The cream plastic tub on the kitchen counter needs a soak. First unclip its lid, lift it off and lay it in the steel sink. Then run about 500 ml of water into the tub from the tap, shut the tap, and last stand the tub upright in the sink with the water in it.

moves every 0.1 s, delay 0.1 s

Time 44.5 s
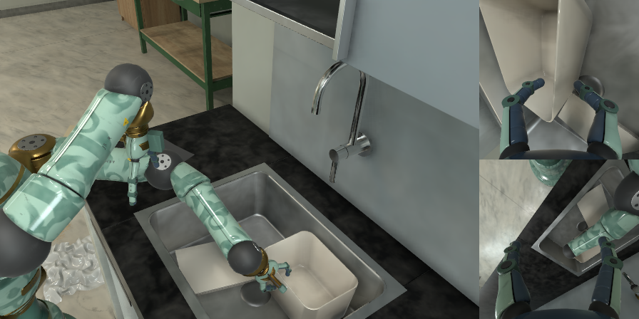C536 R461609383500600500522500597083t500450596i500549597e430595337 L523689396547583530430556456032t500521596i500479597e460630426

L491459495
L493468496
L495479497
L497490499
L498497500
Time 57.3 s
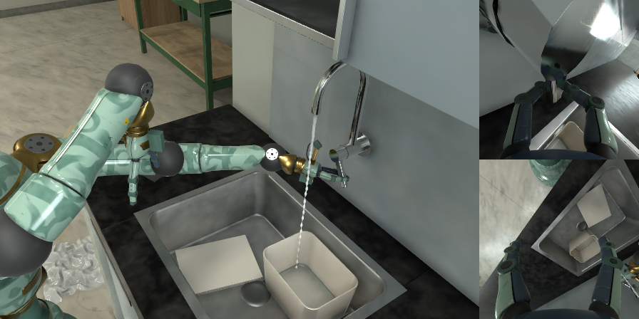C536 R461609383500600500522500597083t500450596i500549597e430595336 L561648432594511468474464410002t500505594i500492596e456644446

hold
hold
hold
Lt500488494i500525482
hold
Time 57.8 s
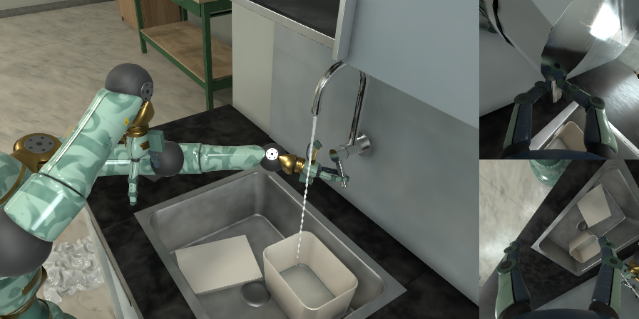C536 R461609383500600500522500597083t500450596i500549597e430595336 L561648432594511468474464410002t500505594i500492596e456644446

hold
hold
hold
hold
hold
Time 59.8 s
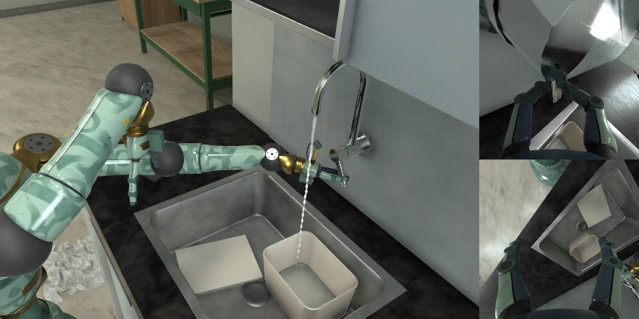C536 R461609383500600500522500597083t500450596i500549597e430595336 L561648432594511468474464410001t500505595i500493596e456644446

hold
hold
hold
hold
hold
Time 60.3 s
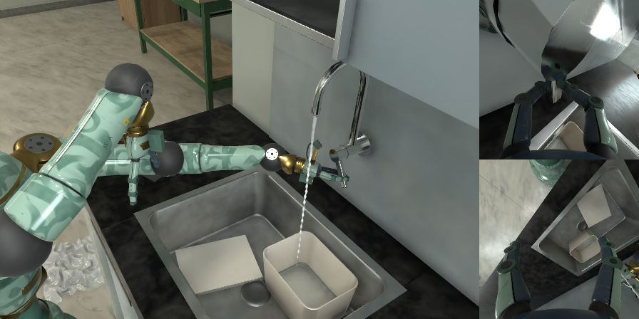C536 R461609383500600500522500597083t500450596i500549597e430595336 L561648432594511468474464410001t500505595i500493596e456644446

hold
hold
hold
hold
Lt500489494i500526481
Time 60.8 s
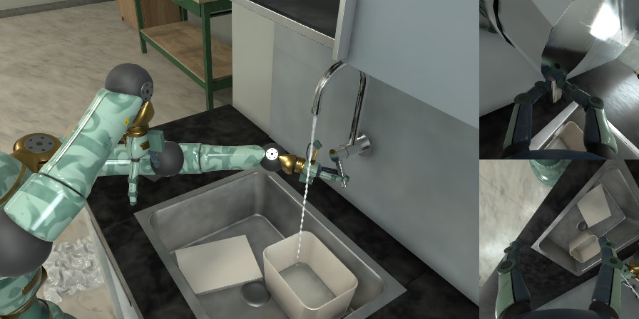C536 R461609383500600500522500597083t500450596i500549597e430595336 L561648432594511468474464410001t500505595i500493596e456644446

hold
hold
hold
hold
hold
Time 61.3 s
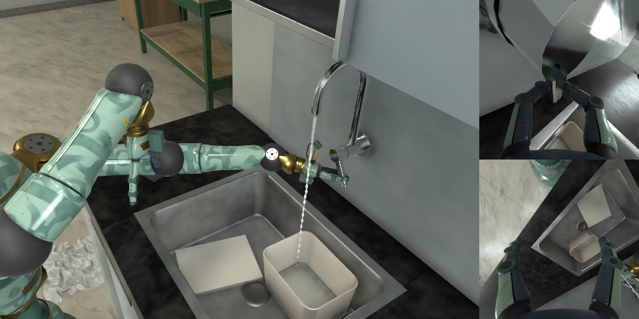C536 R461609383500600500522500597083t500450596i500549597e430595336 L561648432594511468474464410001t500505595i500493596e456644446

hold
hold
hold
hold
hold
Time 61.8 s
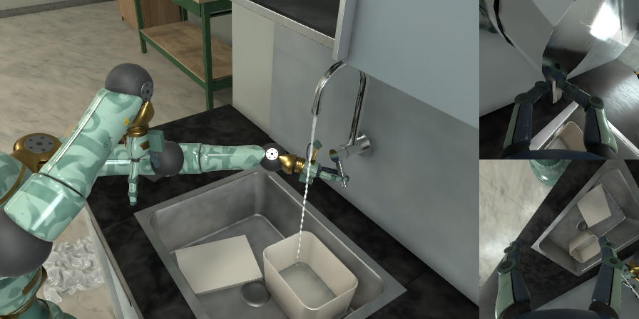C536 R461609383500600500522500597083t500450596i500549597e430595336 L561648432594511468474464410001t500505595i500493596e456644446

hold
hold
hold
hold
hold
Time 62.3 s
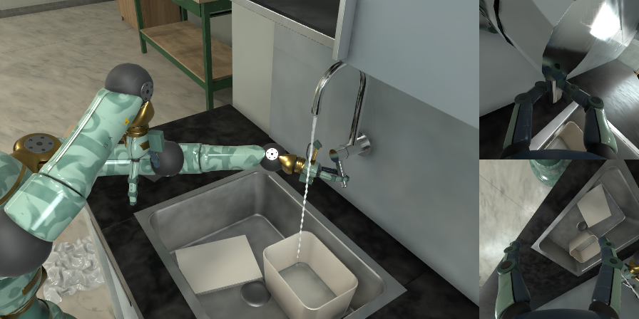C536 R461609383500600500522500597083t500450596i500549597e430595336 L561648432594511468474464410001t500505595i500493596e456644446

hold
hold
hold
hold
hold
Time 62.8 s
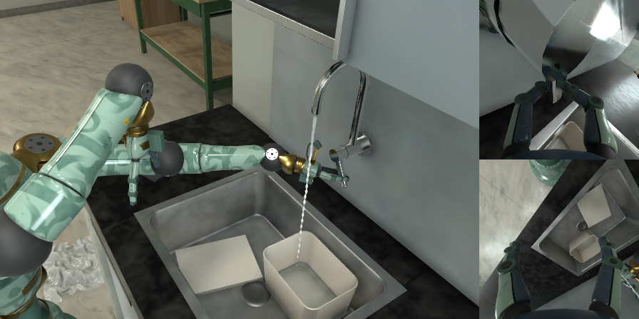C536 R461609383500600500522500597083t500450596i500549597e430595336 L561648432594511468474464410001t500505595i500493596e456644446

hold
hold
hold
hold
hold
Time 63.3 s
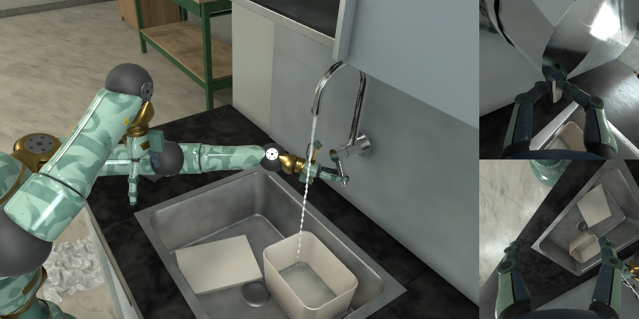C536 R461609383500600500522500597083t500450596i500549597e430595336 L561648432594511468474464410001t500505595i500493596e456644446

hold
hold
hold
hold
hold
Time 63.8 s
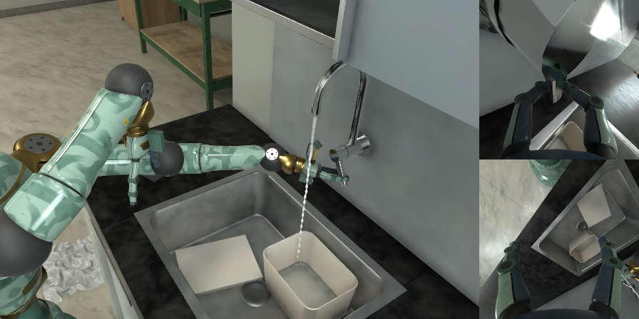C536 R461609383500600500522500597083t500450596i500549597e430595336 L561648432594511468474464410001t500505595i500493596e456644446

hold
Lt500490495i500526480
hold
hold
hold
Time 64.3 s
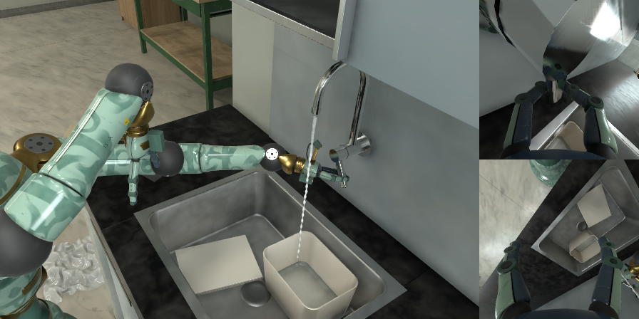C536 R461609383500600500522500597083t500450596i500549597e430595336 L561648432594511468474464410001t500505595i500493595e456644446

hold
hold
hold
hold
hold
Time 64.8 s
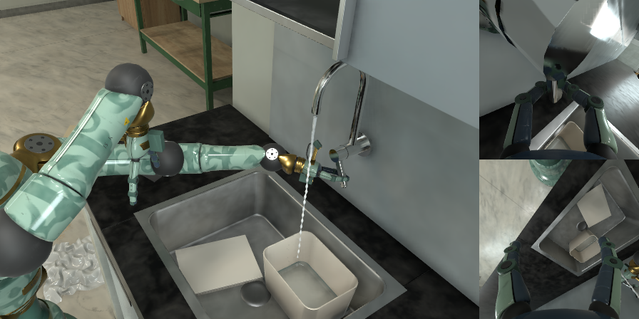C536 R461609383500600500522500597083t500450596i500549597e430595336 L561648432594511468474464410001t500505595i500493595e456644446

hold
hold
hold
hold
hold
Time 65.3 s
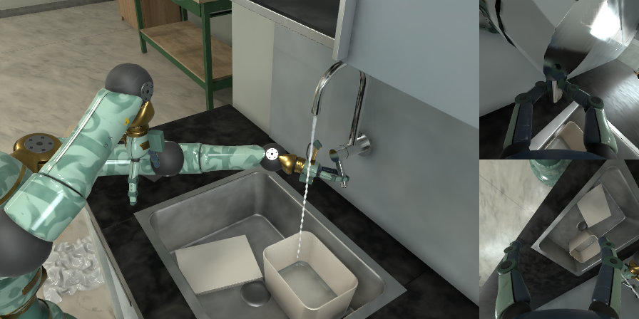C536 R461609383500600500522500597083t500450596i500549597e430595336 L561648432594511468474464410001t500505595i500493595e456644446

hold
hold
hold
hold
hold
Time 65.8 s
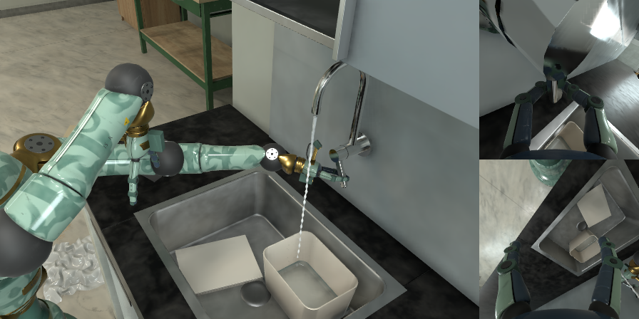C536 R461609383500600500522500597083t500450596i500549597e430595336 L561648432594511468474464410001t500505595i500493595e456644446

hold
hold
hold
hold
hold
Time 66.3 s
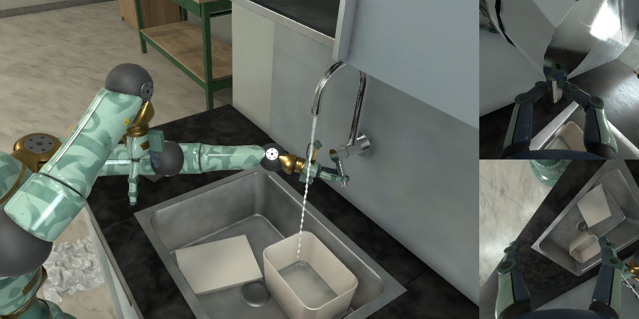C536 R461609383500600500522500597083t500450596i500549597e430595336 L561648432594511468474464410001t500505595i500493595e456644446

hold
hold
hold
hold
hold
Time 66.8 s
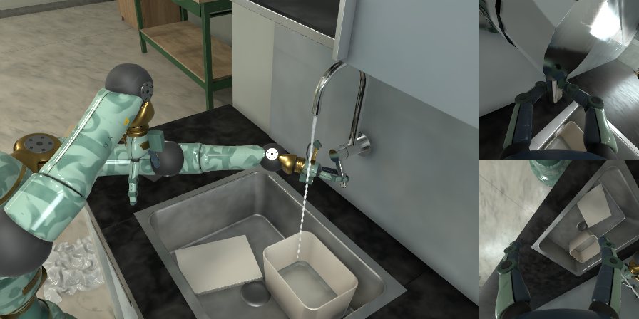C536 R461609383500600500522500597083t500450596i500549597e430595336 L561648432594511468474464410001t500505595i500493595e456644446

hold
hold
hold
hold
hold
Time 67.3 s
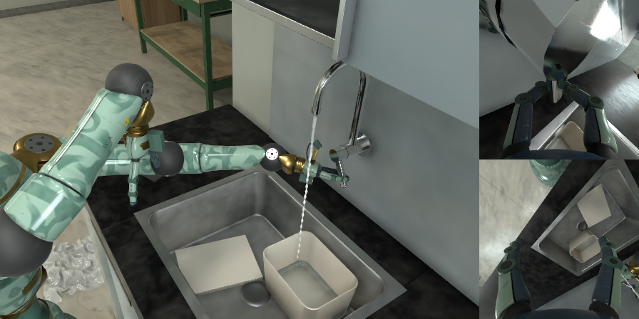C536 R461609383500600500522500597083t500450596i500549597e430595336 L561648432594511468474464410001t500505595i500493595e456644446

hold
hold
hold
hold
hold
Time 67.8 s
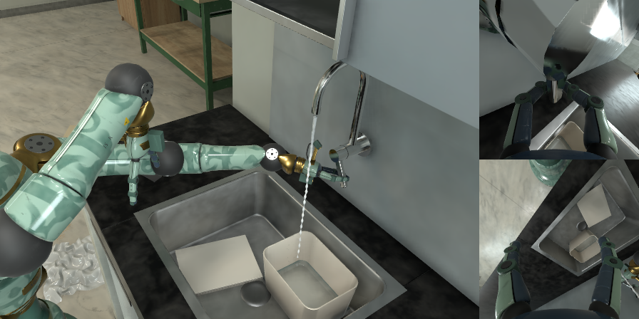C536 R461609383500600500522500597083t500450596i500549597e430595336 L561648432594511468474464410001t500505595i500493595e456644446

hold
hold
hold
hold
hold
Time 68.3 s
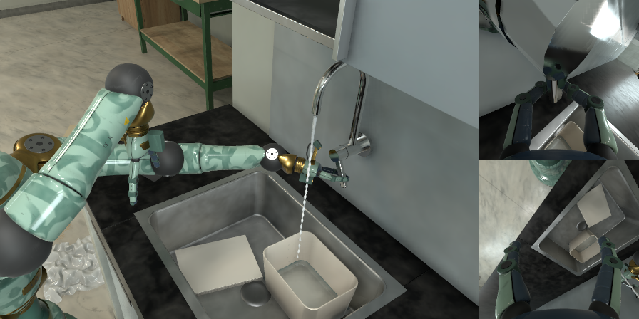C536 R461609383500600500522500597083t500450596i500549597e430595336 L561648432594511468474464410001t500505595i500493595e456644446

hold
hold
hold
hold
hold
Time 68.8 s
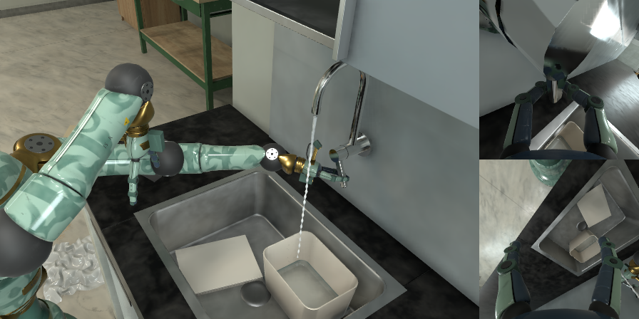C536 R461609383500600500522500597083t500450596i500549597e430595336 L561648432594511468474464410001t500505595i500493595e456644446

L493499499502501499500
L492500501505501498500
L491501503508501497500
L490502505510501496500
L488502507512502496500
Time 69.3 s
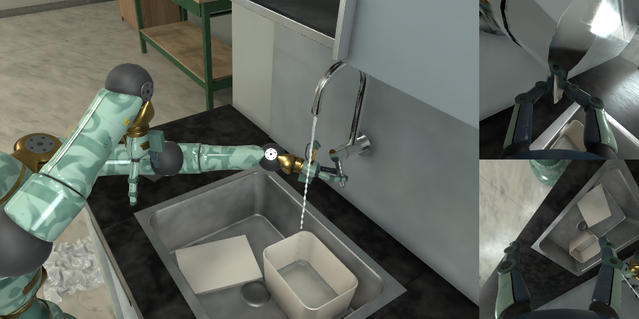C536 R461609383500600500522500597083t500450596i500549597e430595336 L560649434594510468472473408001t500506595i500493595e455646449

L488502508513502495500
L488501508513502495500
L488500507512501496500
L490499505509501497500
L491498504506501498500t500487493i500524481
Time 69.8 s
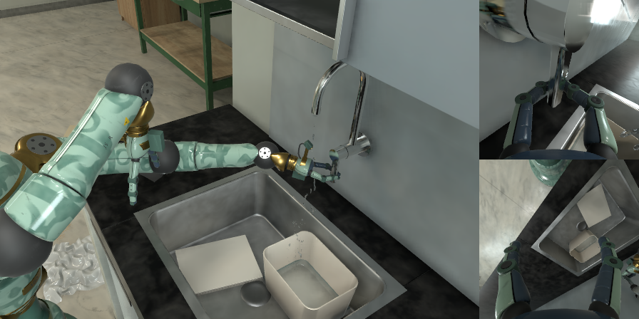C536 R462609383500600500522500597083t500450596i500549597e429595336 L557651438594510468468496405002t500507596i500493595e452648454

hold
hold
L492498502
R497499499 Lt500489494i500519487
L491498502t500496498i500507496
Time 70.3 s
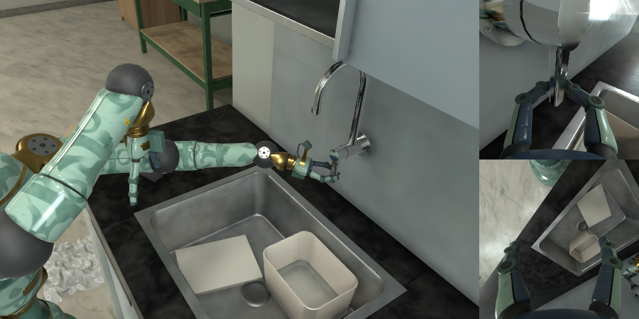C536 R462609383500600500522500597083t500450596i500549597e429594336 L557651438594511468467500405003t500508596i500494596e452648455

Lt500501500i500499500
L491499502t500503500i500497500
R498500499 Lt500503499i500496499
L495499500t500514498i500485499
Lt500516498i500483499
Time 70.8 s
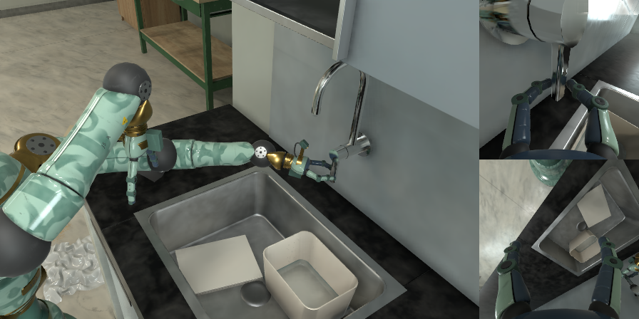C536 R461609383500600500522500597083t500450596i500549597e430595336 L555651439594510468467500405017t500514597i500486597e451649457

Lt500512499i500487500
R499500499 L498498498t500503500i500495500
Li500501500
Lt500498500
Lt500499500
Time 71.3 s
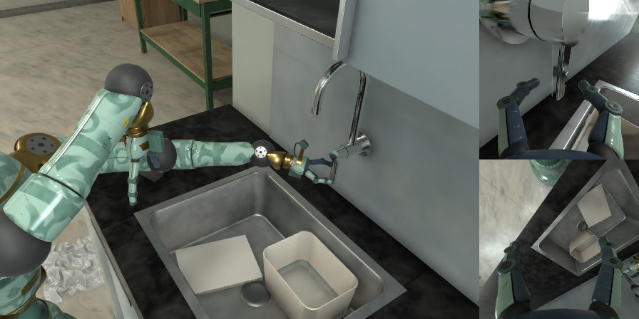C536 R461609383500600500522500597083t500450596i500549597e430595336 L555651439594511468467500405042t500527596i500474596e451649456

hold
R498499499 L497498499
hold
hold
L493496501e497496507
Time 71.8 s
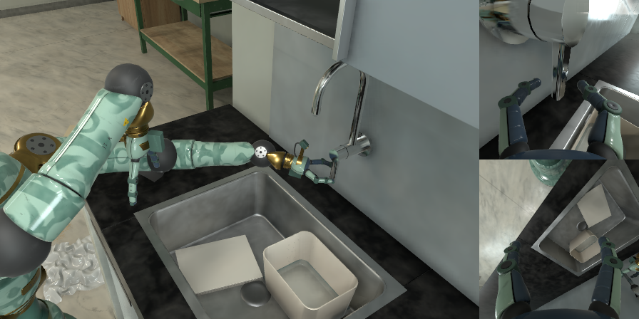C536 R461609383500600500522500597083t500450596i500549597e430595336 L555651439594510468467500405040t500526596i500475596e451649456

L486496503
L477496505501500500500
L471497505
L470499501503501502500
L473501495505501504500
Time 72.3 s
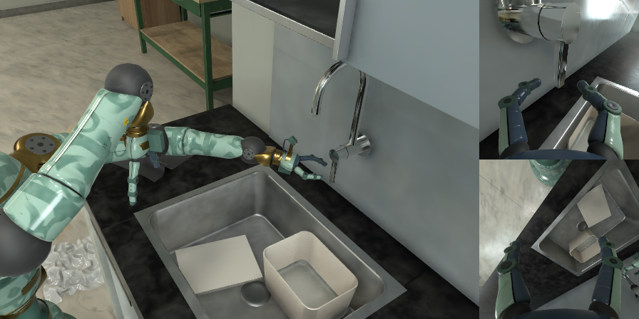C536 R461609383500600500522500597083t500450596i500549597e430595336 L546650442594511468467502406040t500526596i500475596e442645471

L479503489509500505500
L485505483513500507500
L489507480515501508500
L490507478515501509500
L490508478515501509500
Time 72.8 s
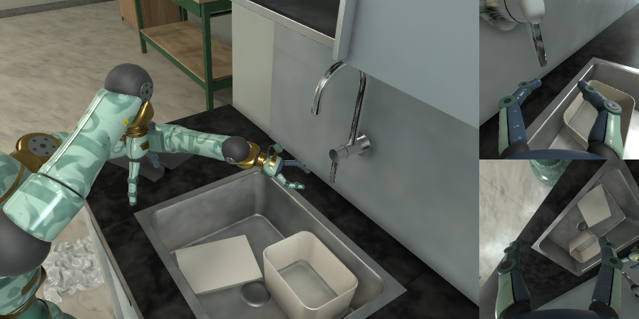C536 R461609383500600500522500597083t500450596i500549597e430595336 L537653435591530471465517408040t500526596i500475596e440647472

L490508478516501509500
L490508478516501509500
L490508478515501509500
L490508478515501509500
L490508478516501509500
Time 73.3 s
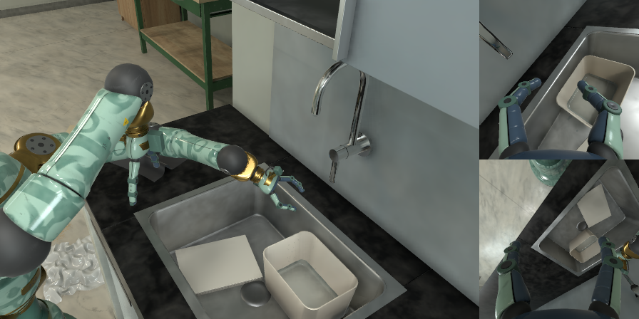C536 R461609383500600500522500597083t500450596i500549597e430595336 L532659424583552482459537417040t500526596i500475596e446645466

L491508478516501509500
L491508478515500509500e514495479
L490509479515500509500e514494478
L490509479516501509500
L490508478516501509500
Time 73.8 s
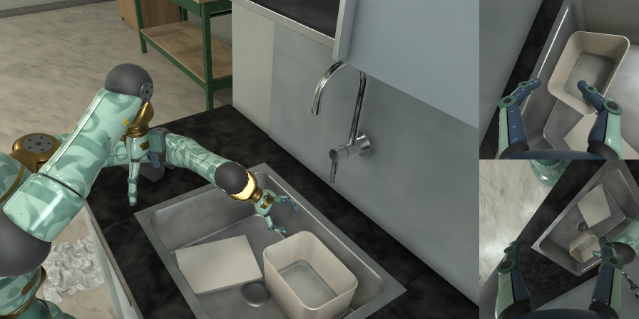C536 R461609383500600500522500597083t500450596i500549597e430595337 L528664412573569499450552431040t500526596i500475596e453643456

L491508478515501509500
L491509478515501509500
L490509478516501509500
L490509478515501509500
L491511479514500508500
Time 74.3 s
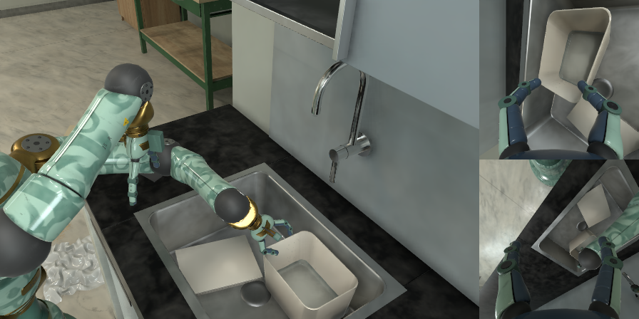C536 R461609383500600500522500597083t500450596i500549597e430595337 L523670401560578520439560449040t500526596i500475596e458642440

L492519484512500506500
L494526488508501504500
L496526494504500503500
L498521498
L499512500e500503495
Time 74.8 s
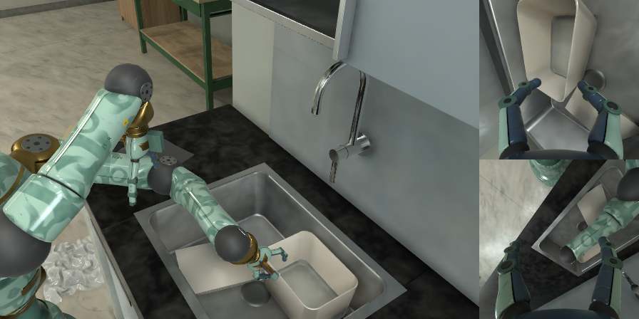C536 R461609383500600500522500597083t500450596i500549597e430595337 L520682394552579532433562459040t500526596i500475596e458646430

hold
L498499500
hold
L499499500
L501505501
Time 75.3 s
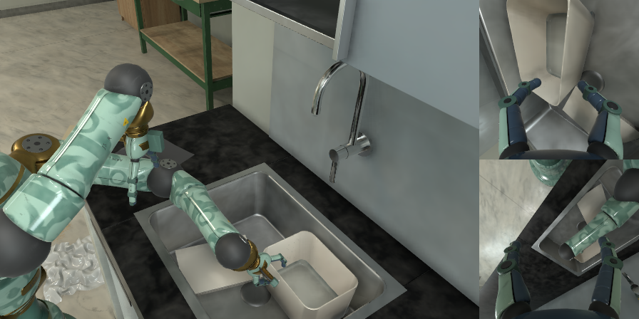C536 R461609383500600500522500597083t500450596i500549597e430595337 L520684394553579532433562459040t500526596i500475596e458646430

L503513503
L506523505
L508530505
L506528504
L503521503
